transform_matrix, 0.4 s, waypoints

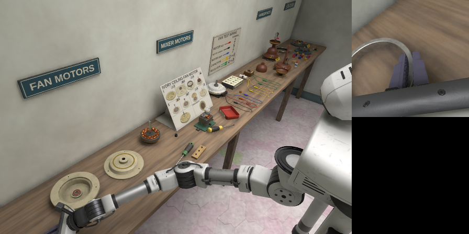R 871 534 22, 54 65 -53, 77 -64 -1, 10. Base. Camera 235 627 919, 49 -66 -57, -78 -62 5
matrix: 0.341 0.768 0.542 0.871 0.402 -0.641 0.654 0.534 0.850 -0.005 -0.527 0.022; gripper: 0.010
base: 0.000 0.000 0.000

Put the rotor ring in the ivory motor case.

matrix: 0.342 0.768 0.542 0.871 0.404 -0.641 0.653 0.533 0.849 -0.004 -0.529 0.048; gripper: 0.000
